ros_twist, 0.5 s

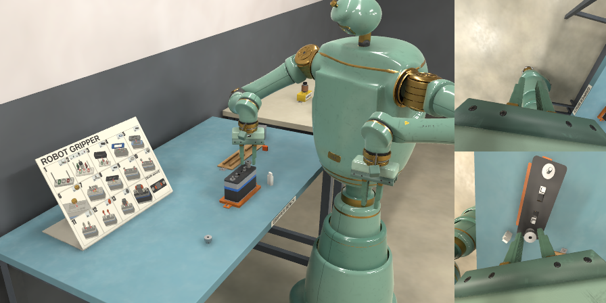R 384 -189 113, 0 -1 -100, 80 -59 1, 30. L 364 340 187, 1 0 -100, 41 -91 0, 23. Base. Camera 1299 1056 845, -50 -76 -41, -83 56 -2

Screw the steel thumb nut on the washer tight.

right_twist: {linear: {x: -0.001, y: -0.001, z: 0.000}, angular: {x: 0.00, y: 0.00, z: -0.06}}
right_gripper: {position: 0.013}
left_twist: {linear: {x: 0.000, y: 0.000, z: 0.000}, angular: {x: 0.00, y: 0.00, z: 0.00}}
left_gripper: {position: 0.023}
cmd_vel: {linear: {x: 0.000, y: 0.000}, angular: {z: 0.000}}
